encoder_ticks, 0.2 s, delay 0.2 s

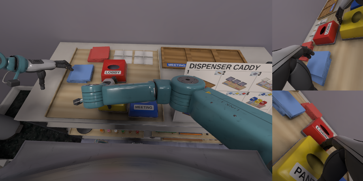R joints 63 -14 -93 84 20 -101 93, 390 134 68, 3 -9 -100, 100 -2 3, 96, tips 15 -25 115, 21 113 120, 5 114 120. L joints 17 80 -24 105 93 -47 -26, 435 395 124, 0 0 -100, -79 62 0, 96, tips 15 28 113, 21 -121 114, 4 -122 115. Torso joints 345. Base. Camera 122 2 565, 51 2 -86, 4 -100 0
2762,1889,987,2998,2270,900,3107,96,15,-25,115,21,113,120,5,114,120,2244,2957,1778,3245,3101,1516,1755,96,15,28,113,21,-121,114,4,-122,115,345,0,0,2048

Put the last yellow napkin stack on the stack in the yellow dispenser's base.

2752,1888,978,2985,2262,914,3110,96,16,-16,119,21,97,125,5,109,121,2245,2955,1778,3243,3102,1514,1752,96,15,29,113,21,-121,114,4,-122,115,345,0,0,2048
